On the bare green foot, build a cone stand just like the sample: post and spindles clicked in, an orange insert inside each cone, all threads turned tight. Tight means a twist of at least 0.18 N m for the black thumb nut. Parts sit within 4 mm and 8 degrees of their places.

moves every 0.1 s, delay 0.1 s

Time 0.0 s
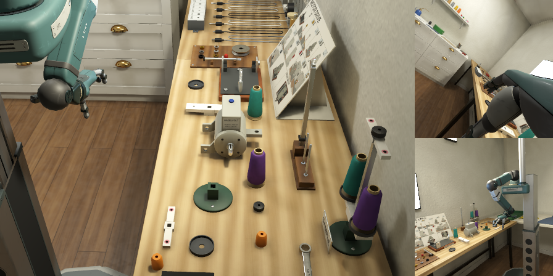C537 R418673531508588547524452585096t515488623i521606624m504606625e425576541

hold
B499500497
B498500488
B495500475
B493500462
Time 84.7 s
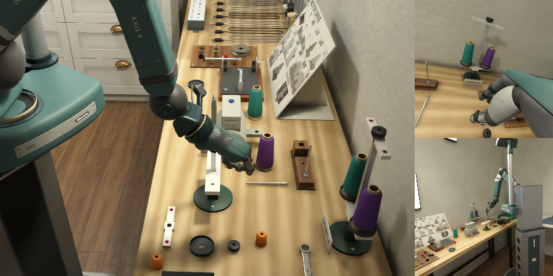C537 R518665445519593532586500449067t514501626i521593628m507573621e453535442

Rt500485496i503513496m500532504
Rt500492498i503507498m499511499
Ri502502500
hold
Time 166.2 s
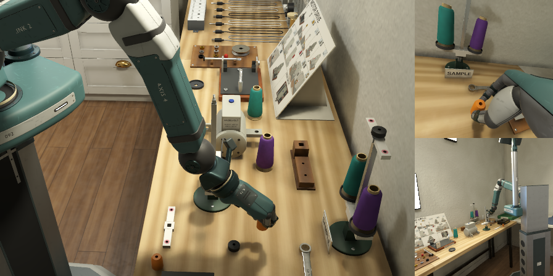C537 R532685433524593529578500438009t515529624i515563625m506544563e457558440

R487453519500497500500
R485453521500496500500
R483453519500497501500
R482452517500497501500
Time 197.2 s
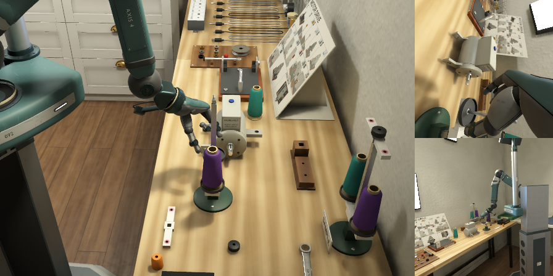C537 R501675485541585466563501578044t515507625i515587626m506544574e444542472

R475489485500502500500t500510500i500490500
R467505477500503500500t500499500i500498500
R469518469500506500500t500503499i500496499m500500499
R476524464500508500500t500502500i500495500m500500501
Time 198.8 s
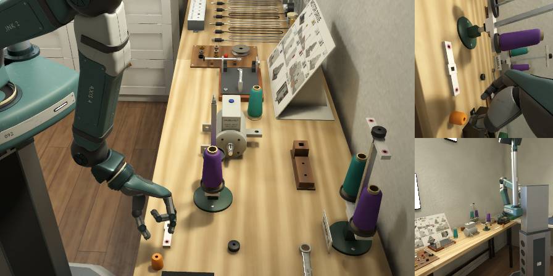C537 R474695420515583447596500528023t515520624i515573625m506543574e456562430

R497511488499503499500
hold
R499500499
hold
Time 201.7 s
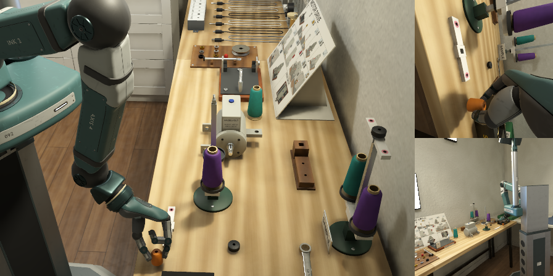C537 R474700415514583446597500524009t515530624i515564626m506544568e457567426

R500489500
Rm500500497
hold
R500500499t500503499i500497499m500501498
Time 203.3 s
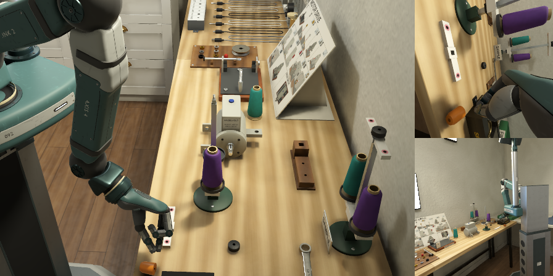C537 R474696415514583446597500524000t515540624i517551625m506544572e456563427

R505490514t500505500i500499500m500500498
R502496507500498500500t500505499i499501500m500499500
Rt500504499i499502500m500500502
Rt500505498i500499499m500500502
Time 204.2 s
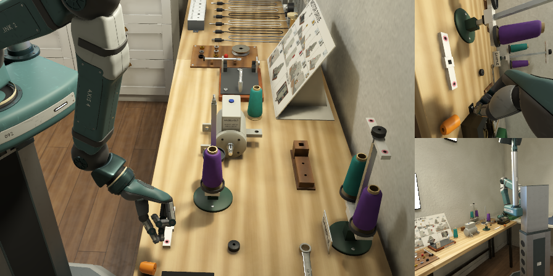C537 R475693419516583446596500529000t515539625i517550625m506543574e456560430

Rt500503499
hold
hold
R500499500
hold
hold
hold
hold
hold
hold
hold
Rt500503499
Ri500502500
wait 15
Ri500502500
hold
hold
hold
Rt500502499
hold
Rt500503499
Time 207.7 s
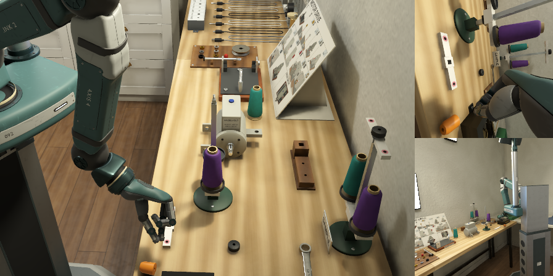C537 R475693419516583446596500529000t515539625i517550625m506543573e455560430

Rt500504499i500501500
Rm500500499
hold
Rt500503499
hold
hold
hold
hold
hold
hold
hold
Ri500502500
hold
hold
hold
hold
hold
hold
hold
hold
hold
hold
hold
hold
hold
hold
Rt500503499
Ri500502500
hold
hold
Ri500502500
Ri500502500
Ri500502500
Ri500502500
Ri500502500
Ri500502500
Ri500502500
Ri500502500
Ri500502500
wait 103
Rt500500499i500505501
Rt500489500i499516502
Rt500477500i498527502m500500501
Rt500476500i497530500
Ri498518498
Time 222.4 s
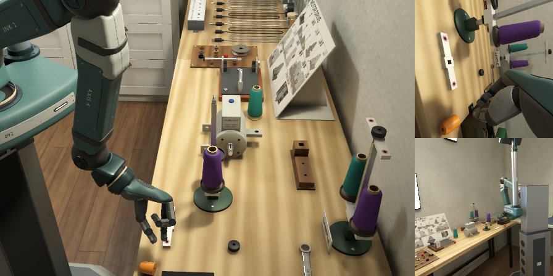C537 R475693419516583446596500529016t515524625i517568628m506543573e455560430

hold
Rt500498500i500501499
hold
R499502498502502500500t501501500
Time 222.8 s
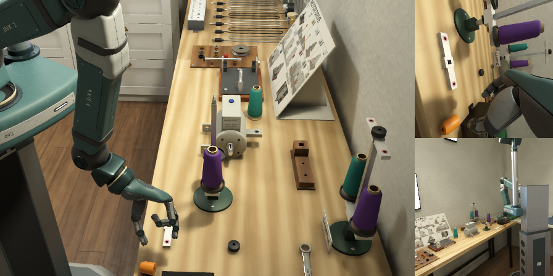C537 R475693419516583446596500529034t514513624i515580626m506543574e455560430

R497504495505507500500i500499500
R496505493508510500500
R495506493509511500500t500501500
R495506493509512500500
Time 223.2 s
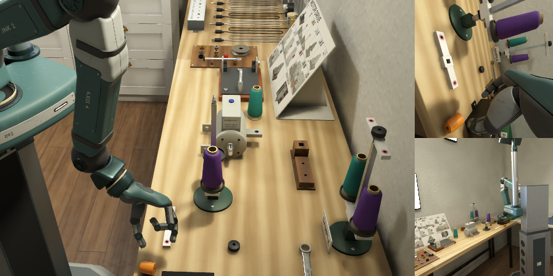C537 R474695417511587452598498519032t515514624i515579626m506543574e455561427

R495506492509512500500t500501500
R495506492509512500500
R495506492508512499500
R495506492508512499500
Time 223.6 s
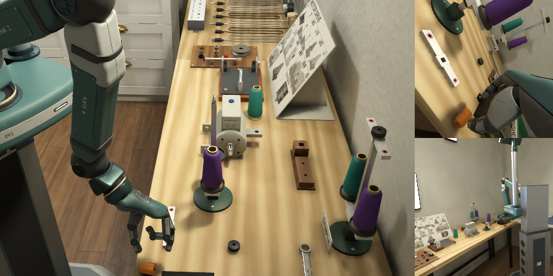C537 R472698415504593463600496501032t515515624i515579626m506543574e453561424

R495506492508512500500
R495506492508512500500
R495506492508512499500
R496505494506509499500
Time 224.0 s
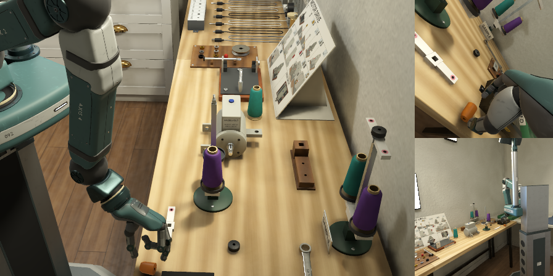C537 R469700412499597475598497483032t515515624i515579626m506543574e452562420

R498503497503505500500
hold
hold
hold
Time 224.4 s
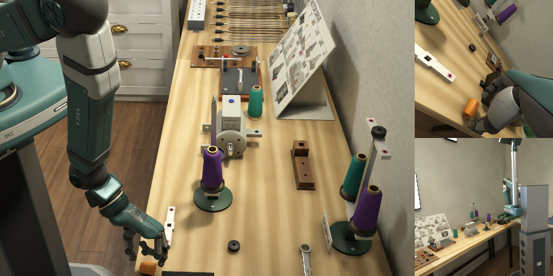C537 R469702411498598479597497476032t515515624i515579626m506543574e452563419

R500508500
R500515500500500500500
R500516500
R500511501
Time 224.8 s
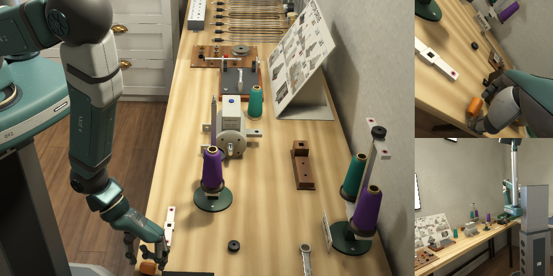C537 R469707411497598479597497476032t515515624i515579626m506543574e454568418

R500506501
hold
hold
Rt500505500i500494499
hold
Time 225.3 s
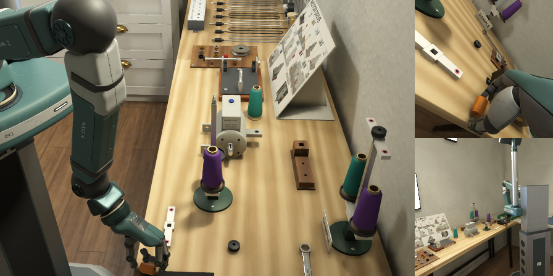C537 R469708411498598479597497476030t515516624i515578626m506543574e455569418

Ri500495500
Rt500504500i500496500
Ri500496500
Rt500504500i500495500
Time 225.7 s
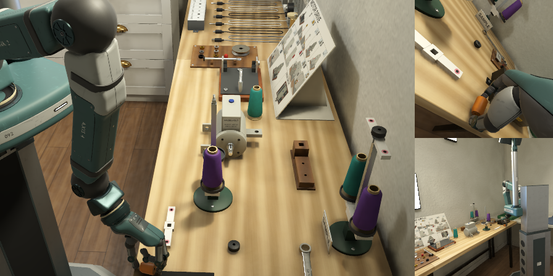C537 R469708411498598479597497476022t515520624i515572625m506543574e455569418

Rt500504500
Rt500504500i500496500
Rt500504500i500495500
Rt500501500i500499500
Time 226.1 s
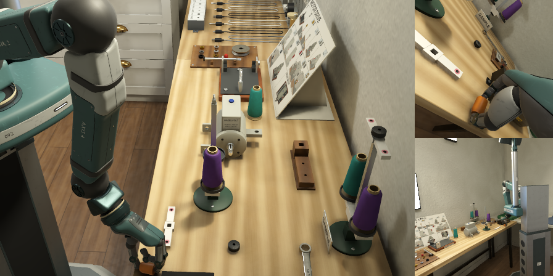C537 R469708411498598479597497476016t515524625i515567626m507543574e455569418

Rt500504499i500496499m500500499
Rt500508498i501492498m500500497
Rt500510498i501490497
Rm500500497
Rt501510498i501489497m500500497
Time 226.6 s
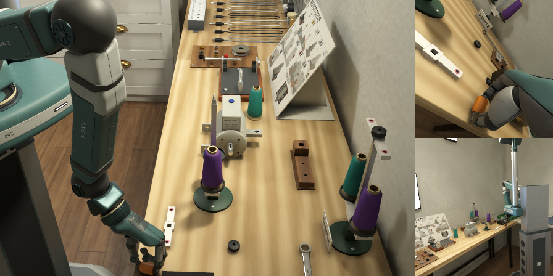C537 R469708411498598479597497476015t515525624i515566625m507544571e455569418

Ri501490498m500500497
Rm500500497
hold
R503497502498497500500m500500497
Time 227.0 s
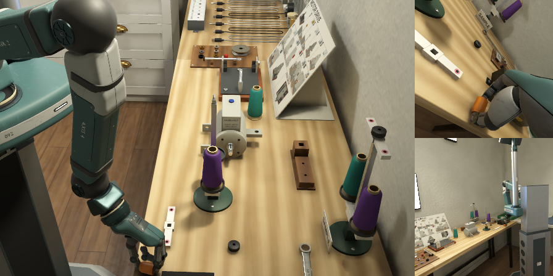C537 R469708411498598479597497476015t515525624i515566625m507544568e455569418

R506495504496493500500
R511496507495490501500m500500497
R516499510494488501500
R518500511493487500500
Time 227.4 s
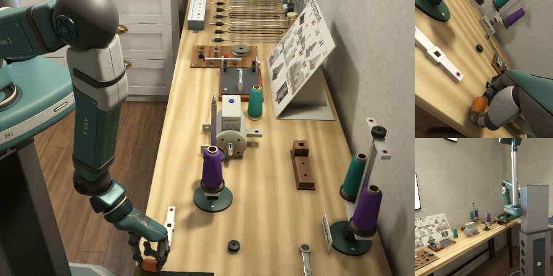C537 R472706413500596473599497487015t515525624i515566625m507544564e456568422

R518500511493487499500m500501499
R518500511492487499500
R517500512491486498500
R517501513490486497500
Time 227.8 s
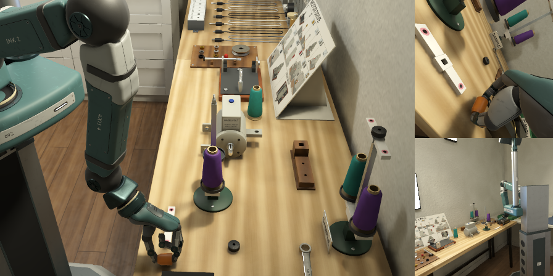C537 R481706418508592461599495510015t515525624i515566625m507545563e459570427

R517501512489486497500
R517501511488486497500
R517502512488486497500
R517502512488487496500
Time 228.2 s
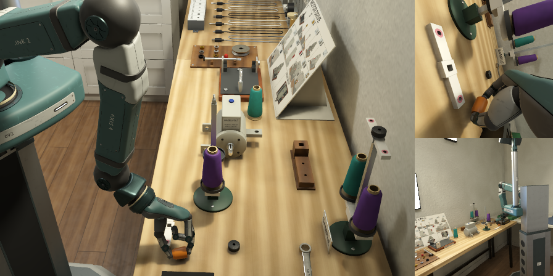C537 R489707422522583449595494531015t515525624i515566625m507545563e463575433

R517501512488487496500
R516502511489488496500
R515503510489489496500
R509504507493493498500
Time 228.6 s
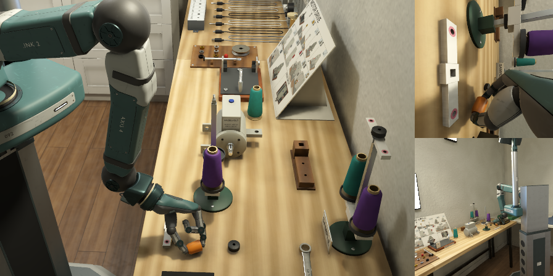C537 R495707426534574442588495546015t515525624i515566625m507545563e466580438

R504505503
hold
R500501500
hold
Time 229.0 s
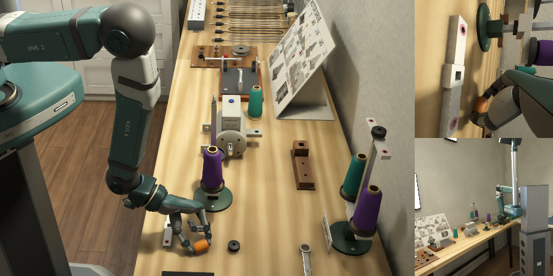C537 R497708427538571440586496550015t515525624i515566625m507545563e466582438

hold
Rt500505499i501495499
Rt501500500i500499500
Rt500498500i500502500
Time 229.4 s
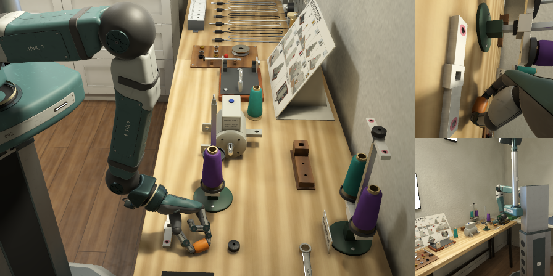C537 R497708427538571440586496550016t515525624i515566625m507545563e466582438

Rt500496500i500504500
Rt500491500i500511500m500499503
Rm500500506
Rt500496500i500506500m500498507
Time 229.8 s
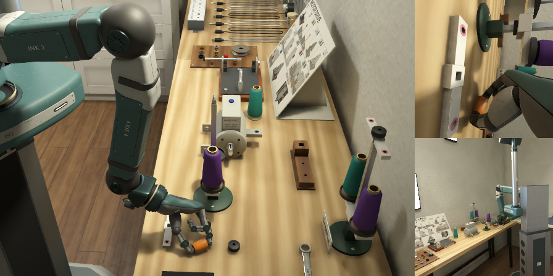C537 R497708427538571440586496550025t515519624i515574626m507544565e466582438

Rm500500506
Rm499500505
hold
R500496500m500500502
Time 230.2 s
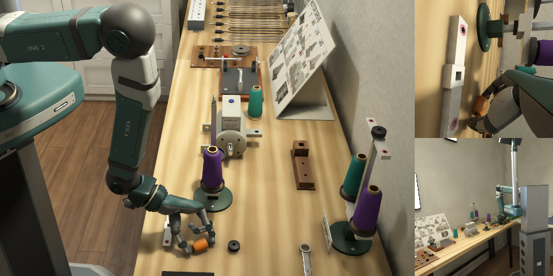C537 R497708427538571440586496550029t515516624i515577626m506543572e466582438

R500489500m500500501
R500484500m500500501
R499483500
R500486500
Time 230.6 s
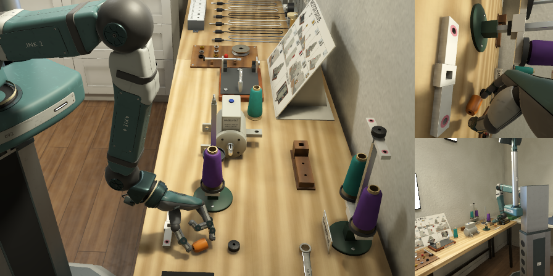C537 R497703427538571440586496550029t515516624i515577626m506543574e465576439

hold
hold
hold
R501499499505503504500t500502500i500497500
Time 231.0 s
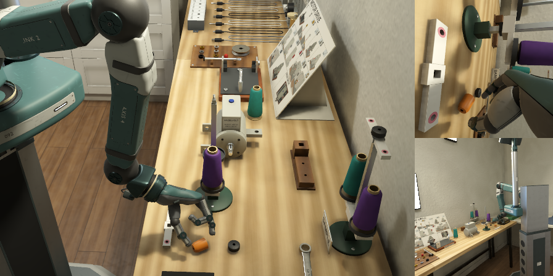C537 R497701427538571441586496550029t515516624i515577626m506543574e464574439

R502498498510507509500t501507499i501493499m500500498
R502498497513509509500t500502500i500497500m500500501
R502498498514511508500t500506499i501494499m500500499
R502498498514512506500t500499500i500501500m500500501
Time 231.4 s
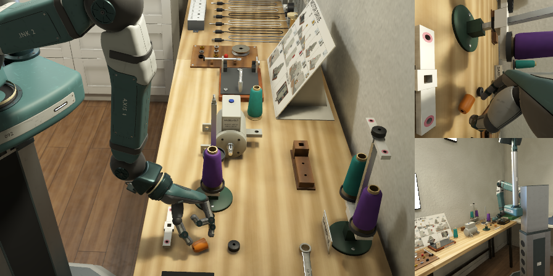C537 R497701427524582448591499541023t515520624i515573625m506543574e461567438

R501498498513513505500
R501499498513513504500t500497501
R502499498513514503500
R501499498512514502500
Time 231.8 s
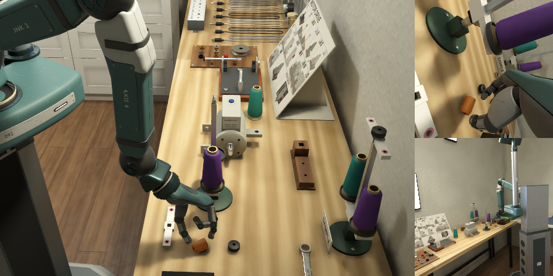C537 R497701426509592463597500523024t515519624i515574625m506543574e459562437

R500499498512514501500
R500499498512515501500
R501499498512515500500
R501500498511515499500
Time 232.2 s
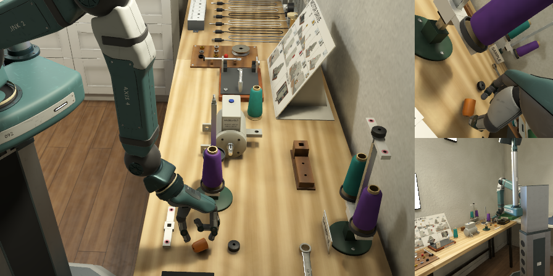C537 R497701426500598481600500498025t515519625i515574625m506543574e458561436

R500500498511515499500
R499500497511515499500
R499500497510515498500
R499500498510515497500
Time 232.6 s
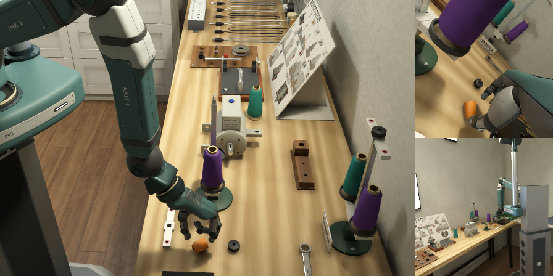C537 R497701426499600495598500478025t515519625i515574625m506543574e457561434

R499500498510516496500
R499500498510516496500
R498500498510515495500
R498500498509515494500
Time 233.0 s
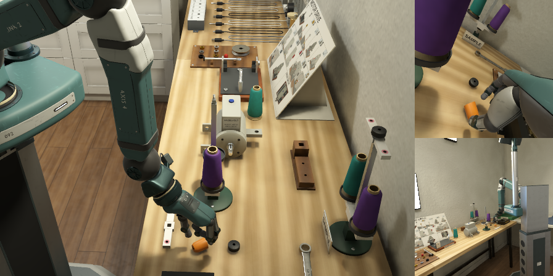C537 R497701426505599510590500457025t515519625i515574625m506543574e457561433

R498500498509515494500
R498501498510515493500
R497501499509515493500
R497501499509514492500
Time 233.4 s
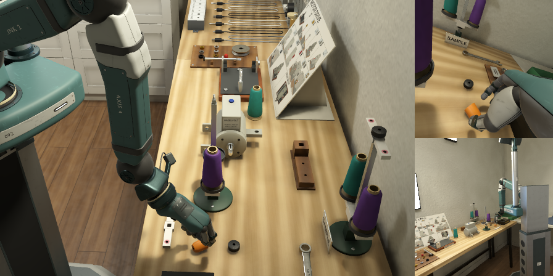C537 R497701426519595523576500435025t515519625i515574625m506543574e458564431

R498501499509514491500
R498501499509513490500
R497502499508513489500
R497501499508512488500
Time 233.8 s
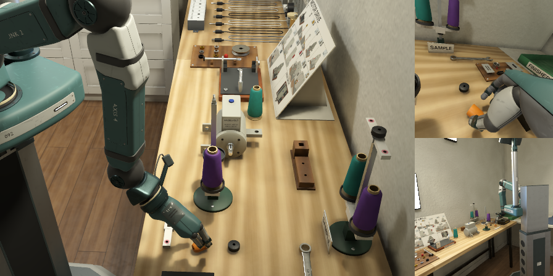C537 R496701426538588529562500422025t515519625i515574625m506543574e459568430

R497502500508511488500
R497502500508511487500
R497502499508510487500
R498501499505506492500
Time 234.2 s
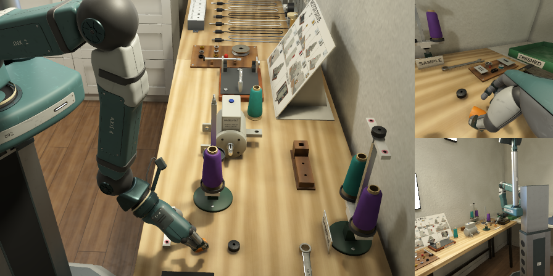C537 R496701426555577532550500413025t515519625i515574625m506543574e462577428

hold
hold
R500506501
R500512501
